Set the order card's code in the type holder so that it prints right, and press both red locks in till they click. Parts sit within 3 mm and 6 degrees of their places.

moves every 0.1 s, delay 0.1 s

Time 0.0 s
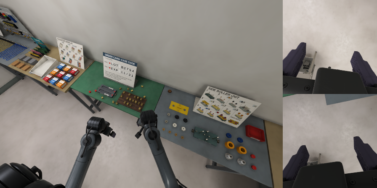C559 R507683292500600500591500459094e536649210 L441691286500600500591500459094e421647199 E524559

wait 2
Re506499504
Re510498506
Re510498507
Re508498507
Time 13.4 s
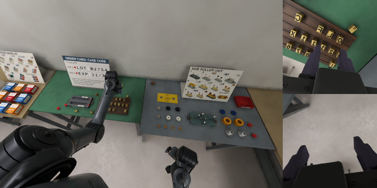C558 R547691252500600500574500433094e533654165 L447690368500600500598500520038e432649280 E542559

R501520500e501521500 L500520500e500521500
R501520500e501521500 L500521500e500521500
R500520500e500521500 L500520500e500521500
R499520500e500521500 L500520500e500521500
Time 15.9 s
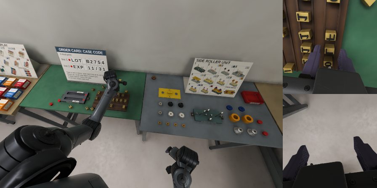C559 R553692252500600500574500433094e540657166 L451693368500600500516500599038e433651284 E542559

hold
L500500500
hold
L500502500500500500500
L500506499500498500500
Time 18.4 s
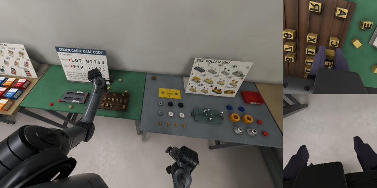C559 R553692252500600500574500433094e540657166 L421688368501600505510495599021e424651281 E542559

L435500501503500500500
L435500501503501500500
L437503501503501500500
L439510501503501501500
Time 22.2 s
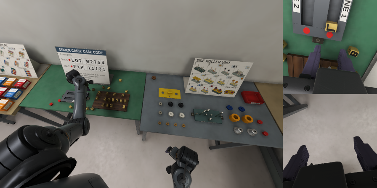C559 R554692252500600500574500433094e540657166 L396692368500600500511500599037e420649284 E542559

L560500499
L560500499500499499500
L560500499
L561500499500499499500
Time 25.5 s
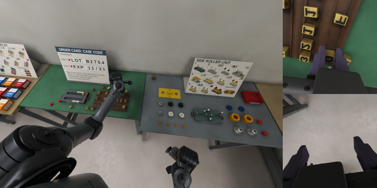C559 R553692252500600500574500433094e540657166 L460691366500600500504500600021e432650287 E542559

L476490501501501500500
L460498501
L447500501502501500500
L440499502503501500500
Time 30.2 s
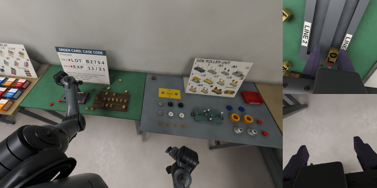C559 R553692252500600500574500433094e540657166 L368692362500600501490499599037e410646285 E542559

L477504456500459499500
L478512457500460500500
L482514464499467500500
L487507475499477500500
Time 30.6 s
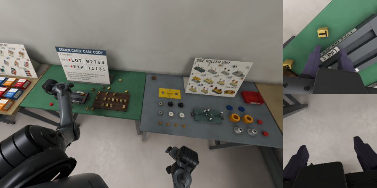C559 R553692252500600500574500433094e540657166 L359695343500600501436500577037e407648275 E542559

L493501487499487500500
hold
hold
hold
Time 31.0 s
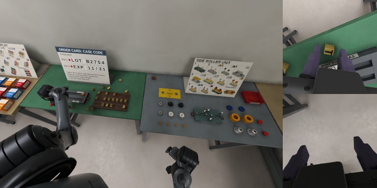C559 R553692252500600500574500433094e540657166 L356695338500600500424500565037e406649273 E542559

hold
L499505500
L500510500
L501513500
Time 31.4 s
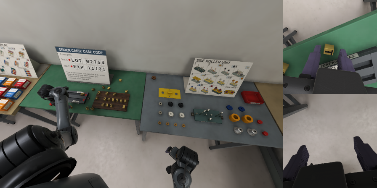C559 R553692252500600500574500433094e540657166 L356697338500600500424500565037e407649274 E542559

L501513500
L500509500
L500505500500500500463
hold
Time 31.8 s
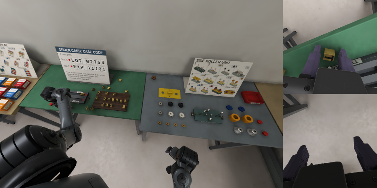C559 R554692252500600500574500433094e540657166 L356701338501600500424501565037e410649276 E542559

hold
hold
hold
hold
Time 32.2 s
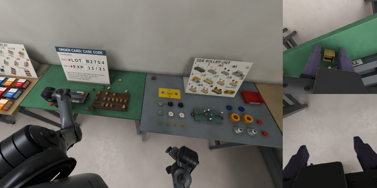C559 R553692252500600500574500433094e540657166 L356702338501600500424501565022e410649276 E542559

hold
hold
L500499500
L500491501501501500500
L501481505501504501500
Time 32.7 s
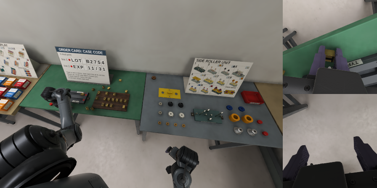C559 R554692252500600500574500433094e540657166 L356700338501600500424500565021e409649275 E542559

L504473515502513501500
L508470526503524501500
L512483537504534501500
L515499544505540502500
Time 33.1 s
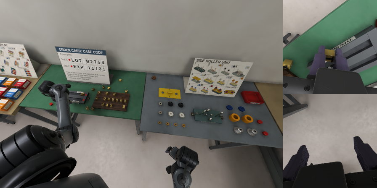C559 R553692252500600500574500433094e540657166 L359690349499600504451496587021e408648278 E542559

L517505545505541502500
L516503542505539502500
L511501532505529501500
L507500520503518501500
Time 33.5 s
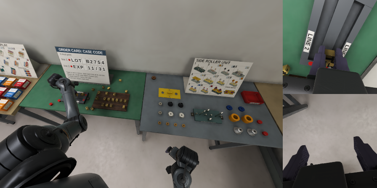C559 R553692252500600500574500433094e540657166 L366692366501599511503489599021e416646290 E542559

L503501509502509501500
hold
L500500500
hold
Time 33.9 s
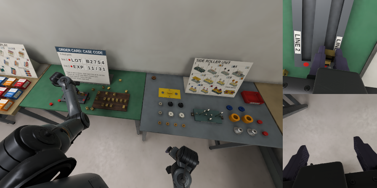C559 R553692252500600500574500433094e540657166 L366692369501599513511487599021e417645291 E542559

hold
L501505501
L502511501
L502511500
L501508499
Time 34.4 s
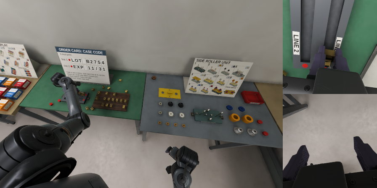C559 R554692252500600500574500433094e540657166 L367695369502599513511487599021e419645292 E542559

L500504499
L500501499499500500500
L500501500496500500500
L500503501493500501500
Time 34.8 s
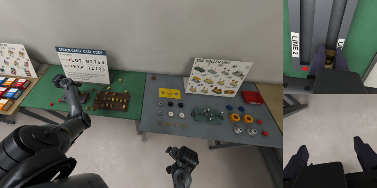C559 R554692252500600500574500433094e540657166 L367697369501599511511489599021e418645292 E542559

L500504501492500501500
L501504501493500501500
L501503501496500500500
L501503500
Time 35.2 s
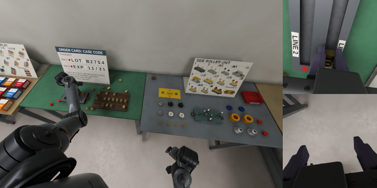C559 R553692252500600500574500433094e540657166 L367698369500600500511500599021e414642294 E542559

hold
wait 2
L500500500500500500516
hold
hold
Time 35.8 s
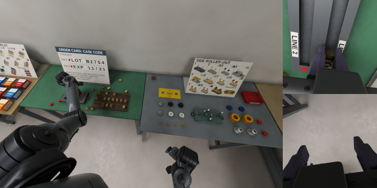C559 R553692252500600500574500433094e540657166 L368699369500600500511500599021e414642294 E542559

hold
hold
hold
L501499500500499500500
L505489502500494500500
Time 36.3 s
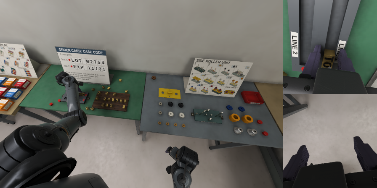C559 R553692252500600500574500433094e540657166 L368699369500600500511500599037e414642294 E542559

L511481503500487500500
L521483506500475500500
L530492508500465500500
L536498510500459500500
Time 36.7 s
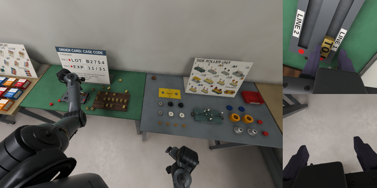C559 R553692252500600500574500433094e540657166 L376692371500600500476500597037e415642295 E542559

L538499510499456500500
L538499510499455499500
L538500510500456499500
L538500510500456500500e512498508
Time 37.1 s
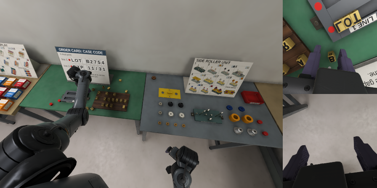C559 R553692252500600500575500433094e540657166 L393692376500600500421500561037e418641299 E542559

L538500510500455500500e513500504
L538500510500455500500e514501504
L538501509500456500500e515500506
L538505510500456499500e521498508
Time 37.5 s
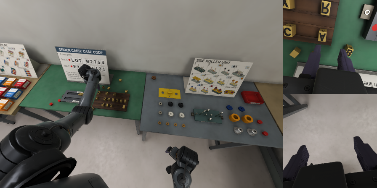C559 R553692252500600500574500433094e540657166 L410692380500600500400500498037e424640301 E542559

L538509510500456499500e526497509
L537508509500457500500e527493512
L533505509500460500500e525491513
L524502507500470500500e518493509
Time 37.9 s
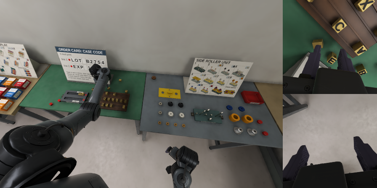C559 R554692252500600500574500433094e540657166 L426695384500600500421500438037e436638306 E542559

L515500504500482500500e511495505
L507500501500492500500e505497502
L502500500500497500500
hold
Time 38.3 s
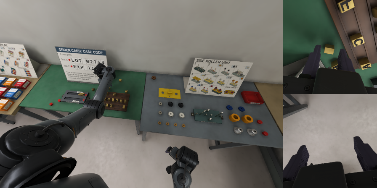C559 R554692252500600500574500433094e540657166 L430696385500600500433500425037e439637308 E542559

hold
hold
L500505501
L500510501500499500500
L501513500
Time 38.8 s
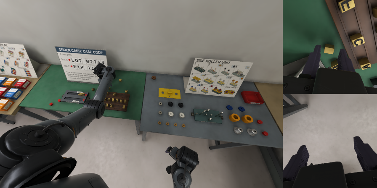C559 R553692252500600500574500433094e540657166 L430697386500600500434500425037e441636308 E542559

L500513499
L500510500
L500506500500500500463
hold
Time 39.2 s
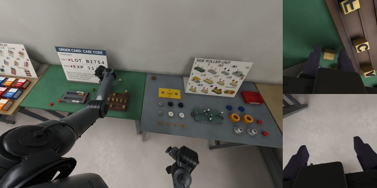C559 R553692252500600500574500433094e540657166 L430702386500600500434500425037e444636308 E542559

hold
hold
hold
hold
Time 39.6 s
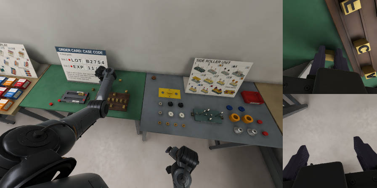C559 R553692252500600500574500433094e540657166 L430702386500600500434500425021e444636308 E542559

L500498500
L499491500500501500500
L496483500500503500500
L488474499500511501500e469505496
L479470496501521501500e456509488
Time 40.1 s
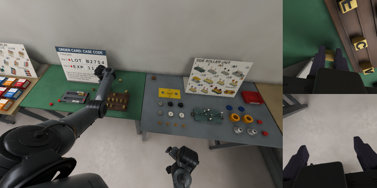C559 R554692252500600500574500433094e540657166 L428697386500600500431500427021e436637307 E542559

L470479491501532501500e461511482
L465490490500539502500e473511480
L462497490501542503500e482511480
L461500491502542502500e488510481
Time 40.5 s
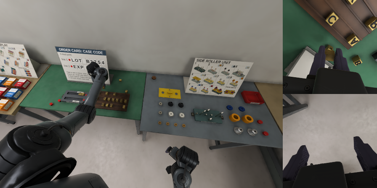C559 R554692252500600500574500433094e540657166 L415689382497600502405498470021e423642299 E542559

L460500491501542502500e492510482
L460500491501543503500e494508483
L460500491502543503500e496507486
L461500491502542503500e497506488
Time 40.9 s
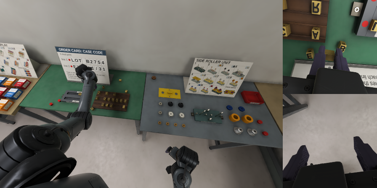C559 R553692252500600500574500433094e540657166 L397689378497600506406495534021e421646292 E542559

L462500491501542503500
L462501491501543503500
L461505491502543503500
L462509491501542503500
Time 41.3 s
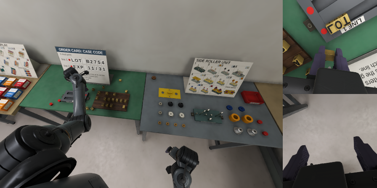C559 R553692252500600500574500433094e540657166 L380689374498599510446491584021e420647289 E542559

L464508491501540503500
L467503492501537502500
L475500494501527502500
L484499497501517501500
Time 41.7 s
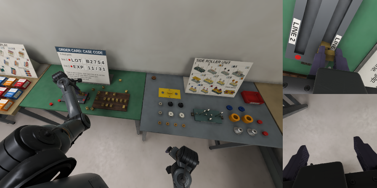C559 R553692252500600500574500433094e540657166 L365692370501599512500488599021e417645290 E542559

L494501499500508500500
L499500500
hold
hold
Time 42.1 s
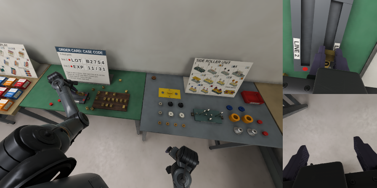C559 R554692252500600500574500433094e540657166 L362692370502599512511488599021e416645291 E542559

L501505499
L501510499
L501510499
L501507500
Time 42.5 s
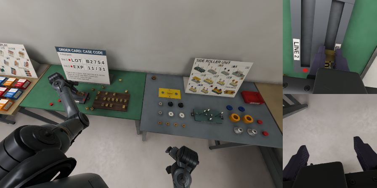C559 R554692252500600500574500433094e540657166 L363695369502599512511488599021e417645291 E542559

L500504500
L500502499
L501502499496501501500
L501503500493501501500
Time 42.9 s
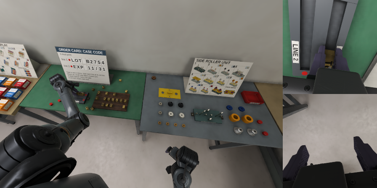C559 R554692252500600500574500433094e540657166 L363697369502599512511488599021e416645291 E542559

L500504501492500501500
L500504501493499501500
L500503500
L501503500499500500500
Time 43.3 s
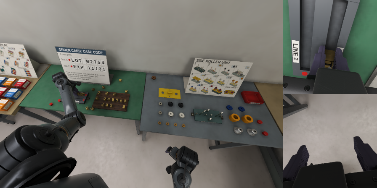C559 R553692252500600500574500433094e540657166 L363698369500600500511500599021e412643293 E542559

hold
hold
hold
L500500500500500500516
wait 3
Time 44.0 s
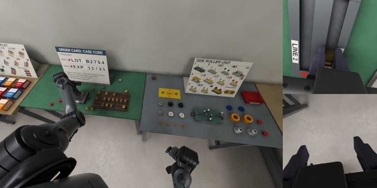C559 R553692252500600500574500433094e540657166 L363699369500600500511500599021e412642293 E542559

hold
hold
L503494502500501500500
L510484506500502500500
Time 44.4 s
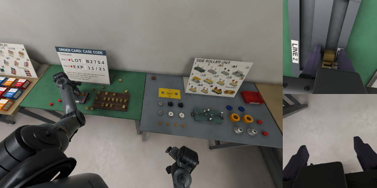C559 R553692252500600500574500433094e540657166 L364699369500600500511500599037e412642293 E542559

L523485512500503500500
L536496519500505500500
L545504523500506500500
L548504525500507500500
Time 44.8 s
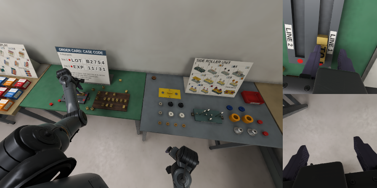C559 R553692252500600500574500433094e540657166 L375695376500600500517500598037e417643295 E542559

L540501521500506500500
L527499514500504499500
L515500507500502499500
L506500503
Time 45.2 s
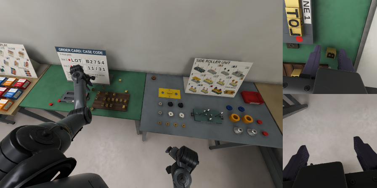C559 R553692252500600500574500433094e540657166 L390695384500600500525500597037e421642299 E542559

L501500501
hold
hold
L500505500
